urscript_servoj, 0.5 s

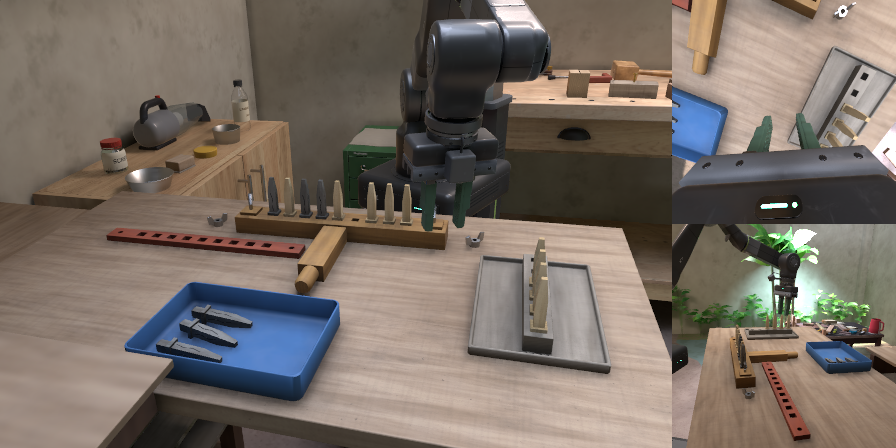R joints -42 45 64 -2 77 -9, 532 326 144, -7 -10 -99, -78 62 -1, 34. Torso joints 462. Base. Camera 1161 692 469, -68 -61 -41, -65 76 -4
servoj([-0.7288, 0.7874, 1.1211, -0.0307, 1.3493, -0.1649])
rq_move(176)
set_torso([0.462])
set_base([0.000, 0.000, 0.0000])

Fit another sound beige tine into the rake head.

servoj([-0.9429, 0.7361, 1.2326, 0.0003, 1.1830, 0.4706])
set_base([0.000, 0.000, -0.0001])
